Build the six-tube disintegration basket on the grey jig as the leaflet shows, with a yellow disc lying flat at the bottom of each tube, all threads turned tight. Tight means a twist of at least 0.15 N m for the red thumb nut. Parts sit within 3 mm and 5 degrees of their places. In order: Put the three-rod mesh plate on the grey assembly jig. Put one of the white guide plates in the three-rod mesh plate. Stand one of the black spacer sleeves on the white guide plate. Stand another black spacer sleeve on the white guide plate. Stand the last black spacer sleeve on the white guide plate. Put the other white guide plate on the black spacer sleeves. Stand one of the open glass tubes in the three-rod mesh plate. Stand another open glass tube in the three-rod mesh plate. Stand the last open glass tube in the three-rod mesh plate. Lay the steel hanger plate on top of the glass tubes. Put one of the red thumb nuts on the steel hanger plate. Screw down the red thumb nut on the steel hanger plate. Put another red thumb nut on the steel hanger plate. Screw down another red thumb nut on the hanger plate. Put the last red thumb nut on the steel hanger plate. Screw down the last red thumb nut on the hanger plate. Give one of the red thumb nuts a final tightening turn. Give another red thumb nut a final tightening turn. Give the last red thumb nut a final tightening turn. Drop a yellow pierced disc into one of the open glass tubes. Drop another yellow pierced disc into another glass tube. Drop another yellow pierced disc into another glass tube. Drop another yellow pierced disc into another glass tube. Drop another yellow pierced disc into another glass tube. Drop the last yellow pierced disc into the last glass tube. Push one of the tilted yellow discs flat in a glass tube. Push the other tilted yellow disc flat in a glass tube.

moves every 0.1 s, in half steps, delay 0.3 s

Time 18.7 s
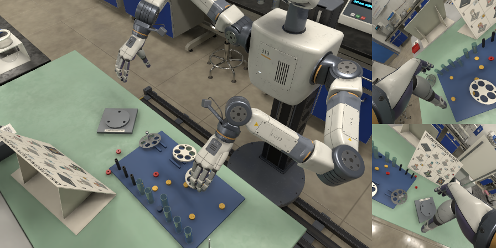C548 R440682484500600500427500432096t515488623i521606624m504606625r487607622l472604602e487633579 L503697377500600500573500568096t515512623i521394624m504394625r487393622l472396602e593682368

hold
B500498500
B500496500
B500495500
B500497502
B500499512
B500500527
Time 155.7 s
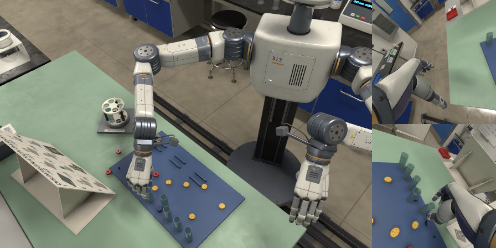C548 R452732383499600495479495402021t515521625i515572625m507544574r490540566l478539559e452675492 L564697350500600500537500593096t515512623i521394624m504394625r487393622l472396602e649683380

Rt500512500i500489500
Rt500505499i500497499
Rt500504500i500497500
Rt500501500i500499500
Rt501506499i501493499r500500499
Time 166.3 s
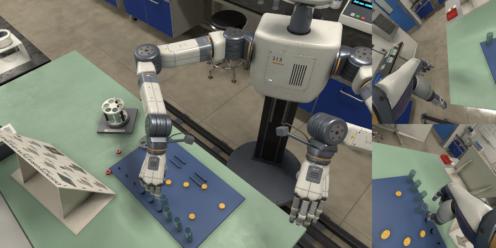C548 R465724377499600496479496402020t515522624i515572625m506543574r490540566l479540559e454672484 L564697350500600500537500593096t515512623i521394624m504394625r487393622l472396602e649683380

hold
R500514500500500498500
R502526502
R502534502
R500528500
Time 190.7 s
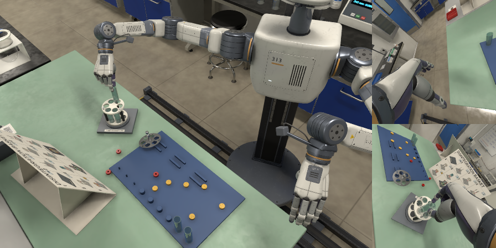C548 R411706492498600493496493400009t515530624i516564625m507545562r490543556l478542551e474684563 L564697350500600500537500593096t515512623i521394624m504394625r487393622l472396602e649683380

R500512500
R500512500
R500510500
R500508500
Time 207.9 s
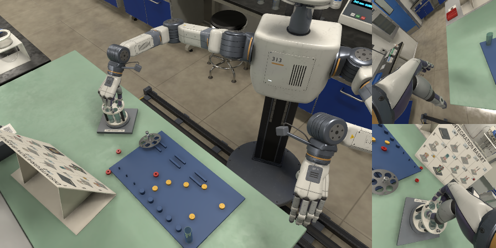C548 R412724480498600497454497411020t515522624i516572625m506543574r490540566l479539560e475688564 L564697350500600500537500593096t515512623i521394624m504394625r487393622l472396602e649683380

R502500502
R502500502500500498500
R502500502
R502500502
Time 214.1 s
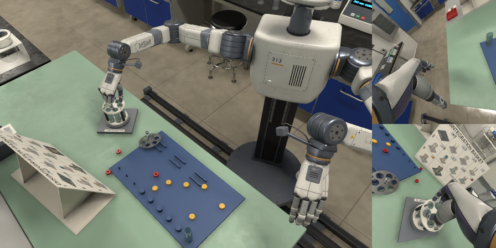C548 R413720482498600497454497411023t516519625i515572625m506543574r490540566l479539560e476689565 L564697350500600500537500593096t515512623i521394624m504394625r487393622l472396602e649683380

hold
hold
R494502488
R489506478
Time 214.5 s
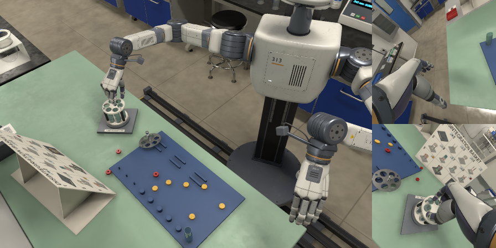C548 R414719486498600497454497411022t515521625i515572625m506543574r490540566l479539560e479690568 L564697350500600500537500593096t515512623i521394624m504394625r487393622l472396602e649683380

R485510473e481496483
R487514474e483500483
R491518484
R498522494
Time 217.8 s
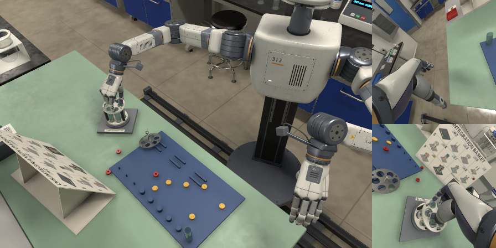C548 R413724482498600497454497411020t515522624i515572625m506543574r490540566l479539560e477689566 L564697350500600500537500593096t515512623i521394624m504394625r487393622l472396602e649683380

R509482518t500502500
R515490525t500503500
R513494522
hold
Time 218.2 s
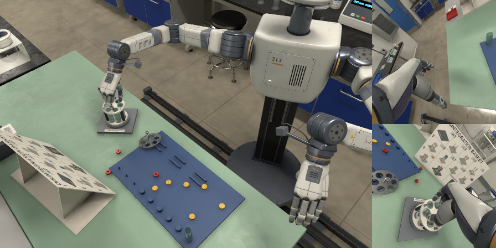C548 R412720482498600497454497411024t515518624i515572625m506543574r490540566l479539560e476689565 L564697350500600500537500593096t515512623i521394624m504394625r487393622l472396602e649683380

Rt500501500
R498502500
hold
R498500498
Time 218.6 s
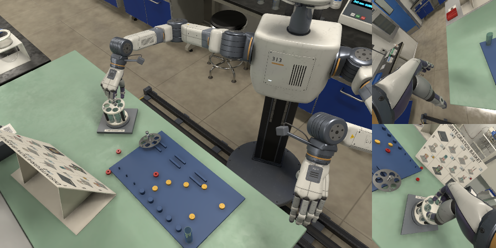C548 R414719486498600497454497411021t515521624i515572625m506543574r490540566l479539560e479690568 L564697350500600500537500593096t515512623i521394624m504394625r487393622l472396602e649683380

R494500490
R489504478e485502487
R485510473
R485514475
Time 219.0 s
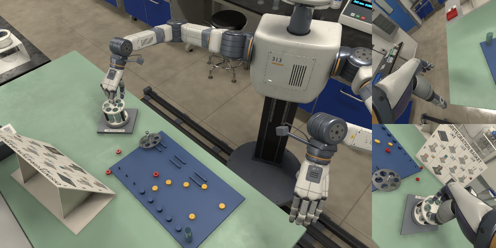C548 R414719485498600497454497411021t515522624i515572625m506543574r490540566l479539560e478689567 L564697350500600500537500593096t515512623i521394624m504394625r487393622l472396602e649683380

R489518484
R496522494
hold
R500508500
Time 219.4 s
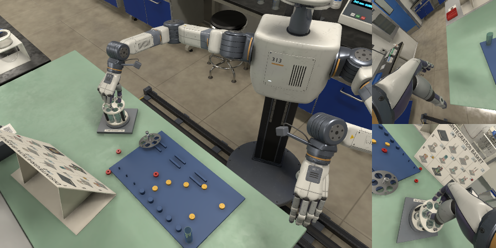C548 R411722481498600497454497411021t515522624i515572625m506543574r490540566l479539560e475689564 L564697350500600500537500593096t515512623i521394624m504394625r487393622l472396602e649683380

R500502500
hold
hold
R498500500
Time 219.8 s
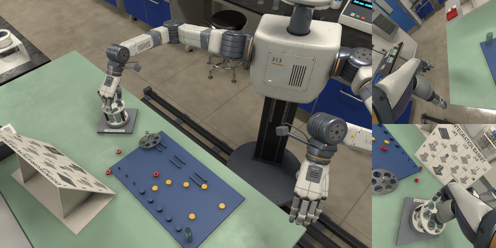C548 R411724480498600497454497411021t515522624i515572625m506543574r490540566l479539560e475689564 L564697350500600500537500593096t515512623i521394624m504394625r487393622l472396602e649683380

R496500500
R494500498
R494498498
hold
R498500500
R498500500
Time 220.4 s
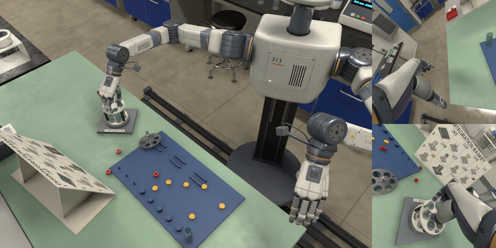C548 R410724480498600497454497411021t515522624i515572625m506543574r490540566l479539560e475689564 L564697350500600500537500593096t515512623i521394624m504394625r487393622l472396602e649683380

hold
R498500500
R498500500
hold
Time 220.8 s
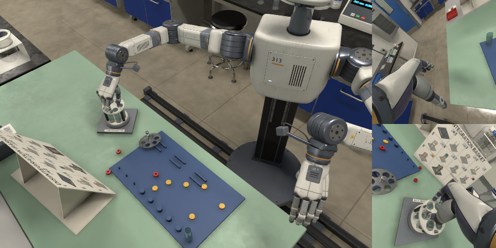C548 R410724480498600497454497411021t515522624i515572625m506543574r490540566l479539560e475688563 L564697350500600500537500593096t515512623i521394624m504394625r487393622l472396602e649683380

R498500498
hold
R498500500
hold
hold
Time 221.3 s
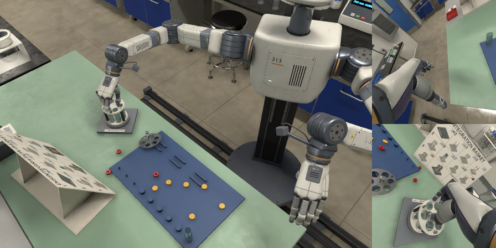C548 R409724480498600497454497411021t515522624i515572625m506543574r490540566l479539560e474688563 L564697350500600500537500593096t515512623i521394624m504394625r487393622l472396602e649683380

hold
R506492502
R514484503
R518478511
R519480519
R517486525
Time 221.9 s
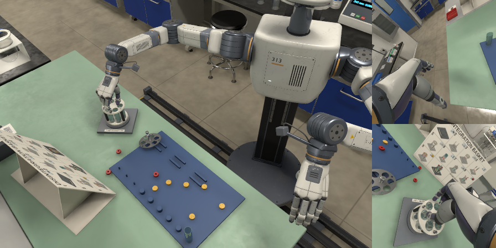C548 R410723480498600497454497411021t515522624i515572625m506543574r490540566l479539560e474688563 L564697350500600500537500593096t515512623i521394624m504394625r487393622l472396602e649683380

R515492527e521514515
R511498518
hold
hold
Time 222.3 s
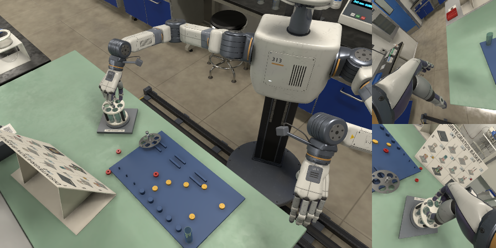C548 R413720484498600497454497411021t515522624i515572625m506543574r490540566l479539560e477689566 L564697350500600500537500593096t515512623i521394624m504394625r487393622l472396602e649683380

hold
R507486484500502500500
R519476463498504500500
R535472429498504500500
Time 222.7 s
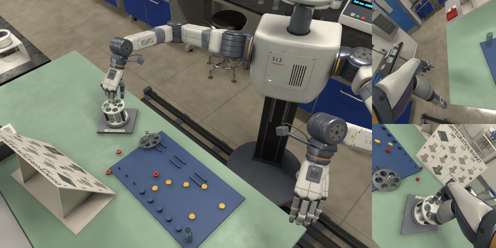C548 R414719486498600497454497411021t515522624i515572625m506543574r490540566l479539560e479691567 L564697350500600500537500593096t515512623i521394624m504394625r487393622l472396602e649683380

R550480400500506500500
R560488382500508500500e452474454
R563494376500510500500e448472446
R563496374498510500500e444464434
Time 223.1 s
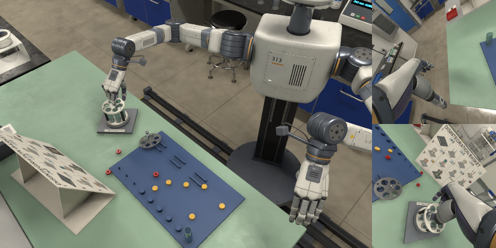C548 R420715474498600497451496413021t515522624i515572625m506543574r490540566l479539560e475687564 L564697350500600500537500593096t515512623i521394624m504394625r487393622l472396602e649683380

R565496372498508500500e441456422
R567500369500508500500e439454406
R565500370500508500500
R565504372500510500500
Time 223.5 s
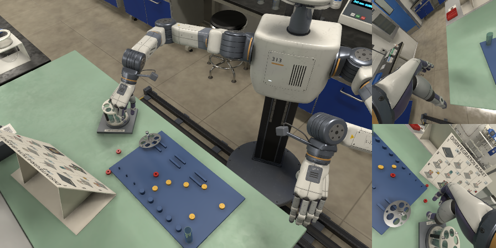C548 R431714453498600497446496416021t515522624i515572625m506543574r490540566l479539560e467682556 L564697350500600500537500593096t515512623i521394624m504394625r487393622l472396602e649683380

R563502374498510500500
R565502372498510500500
R565504372498510500500
R565506372498508500500e493456352
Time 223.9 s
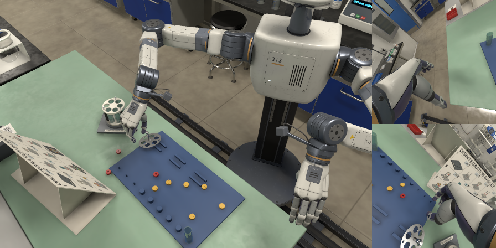C548 R446714424497600497441496419021t515522624i515572625m506543574r490540566l479539560e454670529 L564697350500600500537500593096t515512623i521394624m504394625r487393622l472396602e649683380

R565506374498508500500
R565504374498508502500
R565508374500510500500
R563510374500510500500
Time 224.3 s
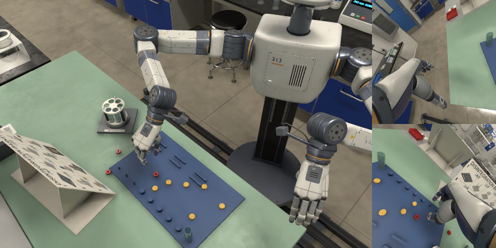C548 R457715402497600497437496423021t515522624i515572625m506543574r490540566l479539560e451664508 L564697350500600500537500593096t515512623i521394624m504394625r487393622l472396602e649683380

R563514372498510500500e553492360
R565514374498508502500e565496364
R563516376498508502500e573506373
R560518384498508500500e580512383
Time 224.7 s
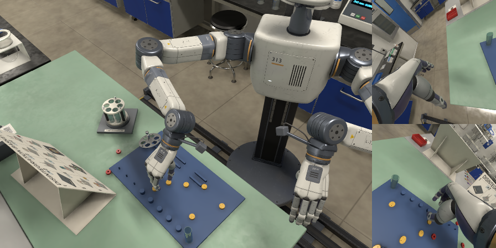C548 R469717378497600497432496427021t515522624i515572625m506543574r490540566l479539560e456660479 L564697350500600500537500593096t515512623i521394624m504394625r487393622l472396602e648683380

R552524394498508500500
R537528427
R520530457
R505520484498502502500
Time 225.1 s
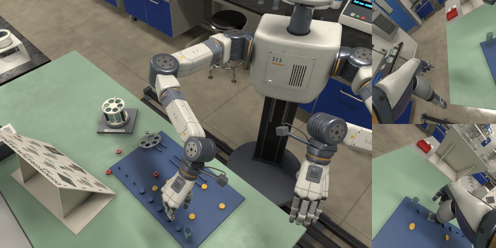C548 R482720354497600497428496431021t515522624i515572625m506543574r490540566l479539560e470661453 L564697350500600500537500593096t515512623i521394624m504394625r487393622l472396602e649683380

hold
hold
R498500500
hold
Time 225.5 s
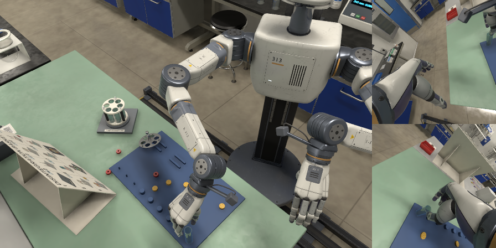C548 R486725346496600496426495432021t515522624i515572625m506543574r490540566l479539560e479664443 L564697350500600500537500593096t515512623i521394624m504394625r487393622l472396602e649683380

R498508502
R500520504
R500530506502498500500
R500532504
R500524502
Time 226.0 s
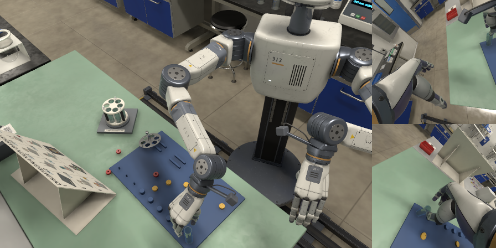C548 R486726346496600496426494433021t515522624i515572625m506543574r490540566l479539560e479665443 L564697350500600500537500593096t515512623i521394624m504394625r487393622l472396602e649683380

hold
R502502500
hold
hold
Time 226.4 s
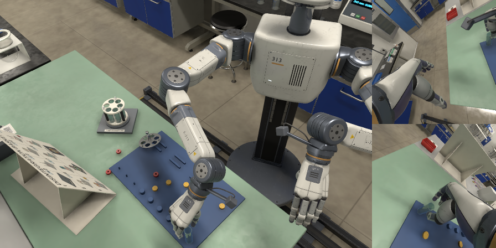C548 R486731347496600497427495432021t515522624i515572625m506543574r490540566l479539560e479667443 L564697350500600500537500593096t515512623i521394624m504394625r487393622l472396602e649683380

Rt500505500i500494500
Rt500511500i501488500
Rt500502500i500497500
Rt501507498i501493498m500500498r500500499l500500499
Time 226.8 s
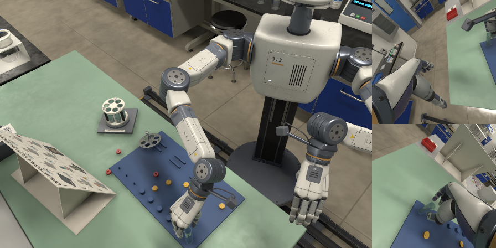C548 R486732347496600497427495432021t515522624i515572625m506543574r490540566l479539560e479668443 L564697350500600500537500593096t515512623i521394624m504394625r487393622l472396602e649683380

Rt501511497i502489497m500500497r500500497l501500497
Rt501514497i502488497m500500497
Rm500500497r500500497l501501497
Rt501512497m500500497r500500497l501501497
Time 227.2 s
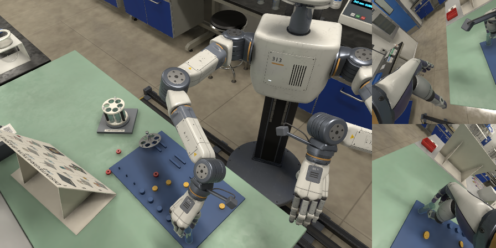C548 R486732347496600497427495432010t515529624i516564625m506544573r490540565l478539559e479668443 L564697350500600500537500593096t515512623i521394624m504394625r487393622l472396602e649683380

Rt501511497i501488496m500500497r500500497
Rm500500497r500500497l500500498
hold
Ri502489497m500500497r500501497l500500498
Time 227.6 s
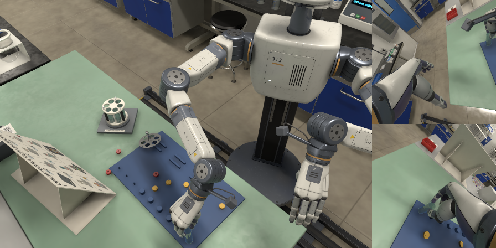C548 R486732347496600497427495432009t515530624i516564625m507544569r490540561l479540555e479668443 L564697350500600500537500593096t515512623i521394624m504394625r487393622l472396602e649683380

R500488500
R498468500t501512497m500500497l500501498
R490452512500502500500
R477452535500504500500m500501498r499501499l500501499e471466533
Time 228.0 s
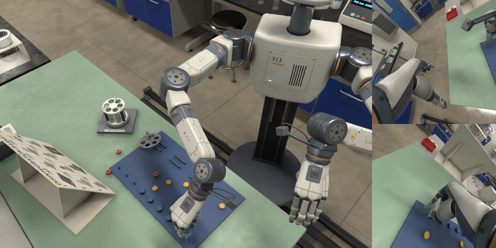C548 R486731347496600497427495432009t515530624i516563625m507544566r490540558l479540553e479668443 L564697350500600500537500593096t515512623i521394624m504394625r487393622l472396602e649683380

R460458565500506498500
R443460592500506500500
R432464611500508500500r500502499l500501500
R428468617500508500500e432480611
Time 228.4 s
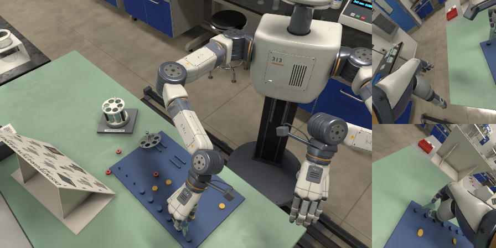C548 R483723351496600497426495433009t515530624i516564625m507544563r490541557l478541551e477664446 L564697350500600500537500593096t515512623i521394624m504394625r487393622l472396602e649683380

R426470619500508498500e438484618
R428472617502508498500e448490618
R426474619502508500500e456500620
R426476619502510500500e464506623
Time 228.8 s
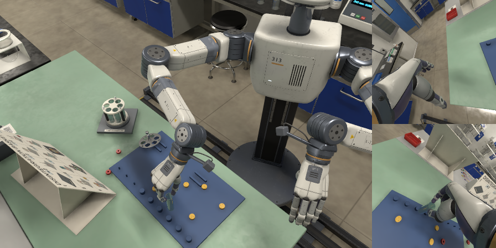C548 R470716372496600496422494437009t515530624i516564625m507545563r490543556l478542551e463659464 L564697350500600500537500593096t515512623i521394624m504394625r487393622l472396602e649683380

R426476621502510500500e473512625
R426476621500508500500
R428476619500508500500
R426478619500508500500
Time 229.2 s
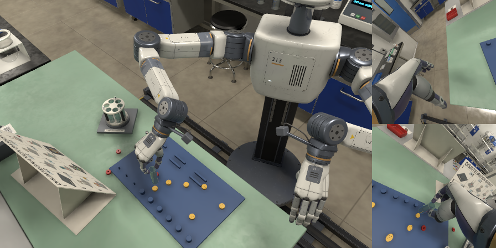C548 R456711395496600497419495442009t515530624i516564625m507545563r490543556l478542551e454658488 L564697350500600500537500593096t515512623i521394624m504394625r487393622l472396602e649683380

R426478619502510500500
R426480619502508500500
R428480619502508500500
R426482621500508500500
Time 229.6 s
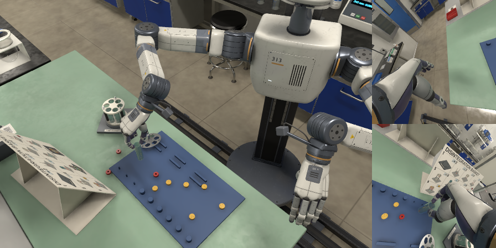C548 R440706421496600497415495447009t515530624i516564625m507545563r490543556l478542551e452666519 L564697350500600500537500593096t515512623i521394624m504394625r487393622l472396602e649683380

R426482619500510500500
R426484617500510500500e537548581
R426484619502510500500e537548571
R426488619500508500500e538546563
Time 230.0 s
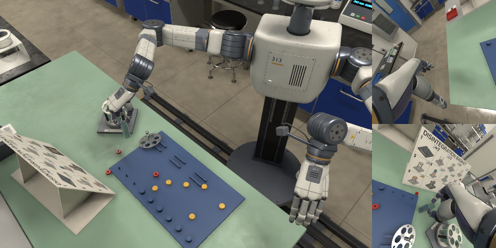C548 R427703441496600497413495451009t515530624i516564625m507545563r490543556l478542551e455672535 L564697350500600500537500593096t515512623i521394624m504394625r487393622l472396602e649683380

R426490621502508500500e536540553
R426492619500508500500e534538543
R434498606500508500500
R443506592500508500500
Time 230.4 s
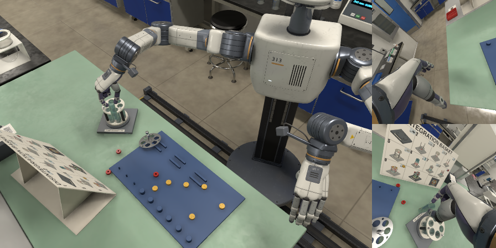C548 R413700465496600497410495457009t515530624i516564625m507545563r490543556l478542551e463681549 L564697350500600500537500593096t515512623i521394624m504394625r487393622l472396602e649683380

R462518563
R481532533
R494532508t502512497
hold
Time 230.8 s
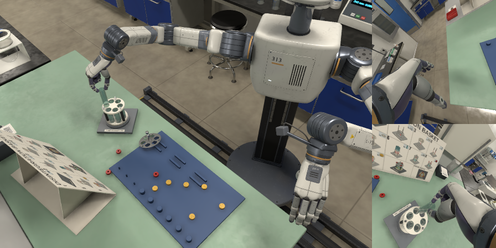C548 R400700485496600497408495461009t515530624i516564625m507545563r490543556l478542551e468687556 L564697350500600500537500593096t515512623i521394624m504394625r487393622l472396602e649683380

hold
hold
R500500500500500502500
R500504500502500504500
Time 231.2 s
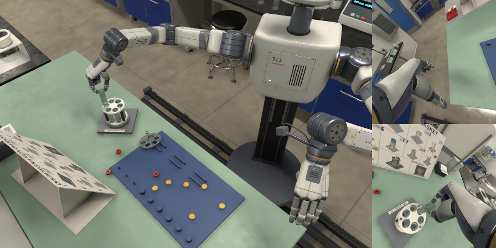C548 R399705487496600497408495461009t516530624i516564625m507545563r490543556l478542551e471688559 L564697350500600500537500593096t515512623i521394624m504394625r487393622l472396602e649683380

R502508500502500506500
R502508500
R500508500
R500508502
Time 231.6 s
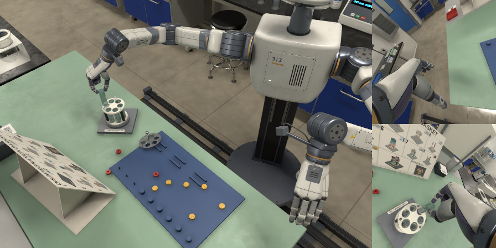C548 R399706487494600498408494461009t516530624i516564625m507545563r490543556l478542551e471689559 L564697350500600500537500593096t515512623i521394624m504394625r487393622l472396602e649683380

R500510502
R500510500
R500508500
R500500500
